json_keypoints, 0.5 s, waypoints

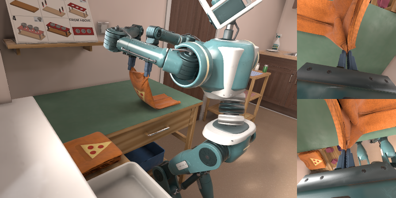R 319 200 238, -1 13 -99, -2 -99 -13, 4. L 476 194 233, 0 15 -99, 2 99 15, 6. Base. Camera -424 831 516, 69 -61 -39, -64 -77 7
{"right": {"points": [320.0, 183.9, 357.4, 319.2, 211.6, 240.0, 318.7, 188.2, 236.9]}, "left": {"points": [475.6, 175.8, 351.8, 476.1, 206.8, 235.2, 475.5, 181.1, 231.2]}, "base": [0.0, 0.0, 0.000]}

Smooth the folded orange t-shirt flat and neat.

{"right": {"points": [320.5, 181.6, 357.2, 319.3, 208.8, 239.9, 318.8, 189.0, 237.0]}, "left": {"points": [475.3, 174.4, 351.9, 475.9, 205.0, 235.2, 475.3, 180.6, 231.4]}, "base": [-2.3, -57.0, 0.000]}
